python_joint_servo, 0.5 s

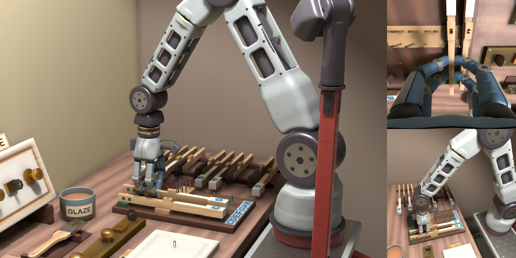R joints 10 26 122 0 32 -102, 744 -77 66, 1 0 -100, -3 100 0, 5, tips 18 -10 146, 18 11 146, -18 10 146, -18 -11 146. Torso joints 370. Camera 11 1376 708, 37 -89 -28, -92 -39 1
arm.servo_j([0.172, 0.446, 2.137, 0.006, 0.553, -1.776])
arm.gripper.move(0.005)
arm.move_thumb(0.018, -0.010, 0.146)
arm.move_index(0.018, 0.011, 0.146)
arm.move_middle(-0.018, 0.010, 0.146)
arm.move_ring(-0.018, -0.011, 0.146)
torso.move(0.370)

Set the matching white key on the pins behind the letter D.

arm.servo_j([0.172, 0.454, 2.149, 0.007, 0.520, -1.777])
arm.gripper.move(0.000)
arm.move_thumb(0.018, -0.004, 0.143)
arm.move_index(0.018, 0.002, 0.142)
arm.move_middle(-0.018, 0.001, 0.142)
arm.move_ring(-0.018, -0.002, 0.142)
